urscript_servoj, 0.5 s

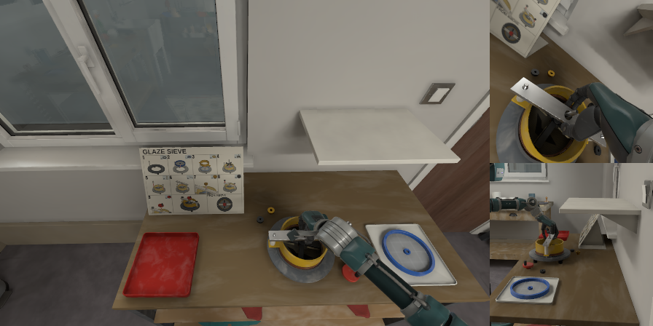R joints 1 46 -27 111 17 -59 42, 463 -229 135, 0 0 -100, 100 -2 0, 35, tips 15 21 124, 24 71 125, 6 71 125, -10 40 66, -22 39 59. Torso joints 857. Base. Camera 133 -8 821, 71 -3 -71, -4 -100 0
servoj([0.0221, 0.8080, -0.4645, 1.9434, 0.3027, -1.0247, 0.7284])
rq_move(161)
set_thumb([0.015, 0.021, 0.124])
set_index([0.024, 0.071, 0.125])
set_middle([0.006, 0.071, 0.125])
set_ring([-0.010, 0.040, 0.066])
set_little([-0.022, 0.039, 0.059])
set_torso([0.857])
set_base([0.000, 0.000, 0.0000])

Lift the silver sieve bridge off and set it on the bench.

servoj([0.0193, 0.8032, -0.4662, 1.9353, 0.2951, -1.0163, 0.7283])
rq_move(215)
set_thumb([0.016, 0.038, 0.121])
set_index([0.023, 0.062, 0.124])
set_middle([0.006, 0.063, 0.123])
set_ring([-0.010, 0.040, 0.064])
set_little([-0.021, 0.040, 0.057])
set_base([0.000, 0.000, 0.0002])
